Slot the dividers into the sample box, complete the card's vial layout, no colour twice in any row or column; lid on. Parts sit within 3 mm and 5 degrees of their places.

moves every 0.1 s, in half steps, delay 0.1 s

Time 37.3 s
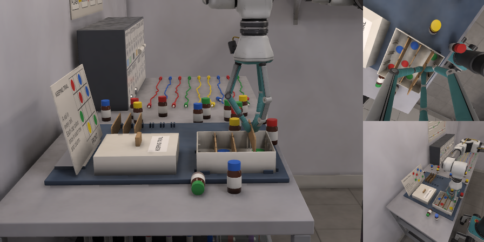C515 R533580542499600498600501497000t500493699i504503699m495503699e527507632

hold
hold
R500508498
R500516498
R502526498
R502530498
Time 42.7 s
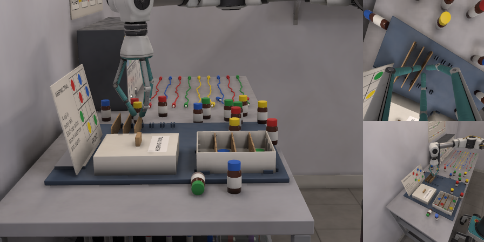C515 R466585602500600500600500496014t500487699i512507698m488507698e533509661

R502516498
R502508498
hold
hold
hold
hold
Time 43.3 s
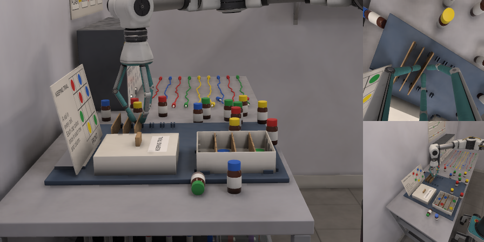C515 R466588602500600500600500497018t500484699i513508699m487508699e533511661

hold
R503496497
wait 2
Rt500505500i496498500m504498500
hold
Rt500505500i496497500m504498500
Rt500505500i496497500m504497500
Rt500505500i496497500m504497500
Rt500501500i496498500m504497500
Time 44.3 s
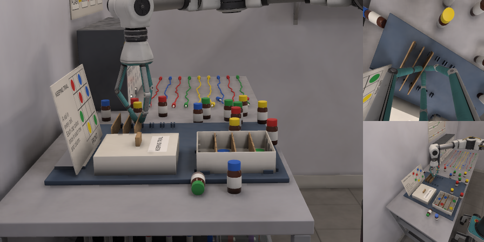C515 R466588602500600500600500497006t500491700i508505700m492505700e533511661

Ri500500499m505497500
R502498498m505497499
Rt500509497i492495496m508495496
Rt500516494i483490493m515491492
Rt500520492i477486490m521487489
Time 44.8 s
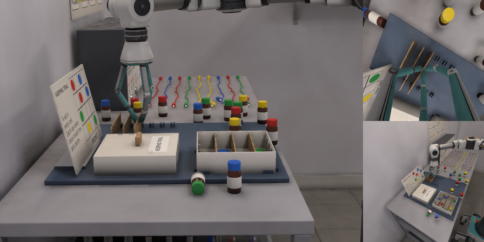C515 R466588602500600500600500497001t500492700i506504698m496504699e533511661

hold
Rm520487489
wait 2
R503478497
R506458493
R517434479500506500500
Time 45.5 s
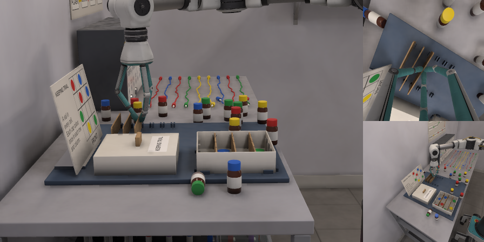C515 R467588602500600500600500497000t500493699i504503698m496503699e533511661

R531422462500516500500
R546428443500528500500
R557442431500540500500
R565462423500548500500
R568474419500552500500e493482478
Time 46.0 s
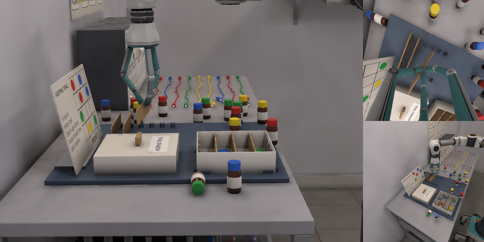C515 R472575595500600500599500484000t500493699i504503698m496503699e533505660

R568484417500552500500
R569490415500552500500
R569494415500554498500
R569496415500554498500
R569498415498554498500
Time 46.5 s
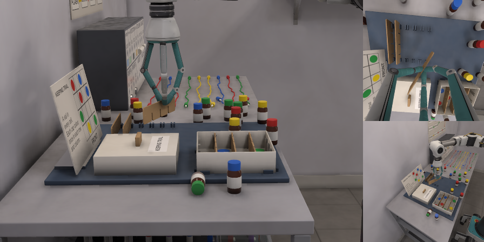C515 R485572579499600500587501451000t500493699i504503698m496503699e532502655

R569498415498554500500
R571498416498554500500
R570498418500554500500
R571498416500552500500
R569498415500552500500
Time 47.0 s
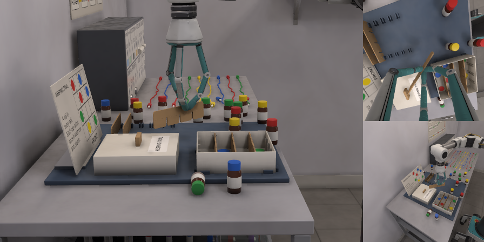C515 R498572563500600500564500423000t500493699i504503698m496503699e529502646

R569498415500554500500
R569498415500554500500
R569498415500554500500
R569498415500554500500
R569498415498554502500
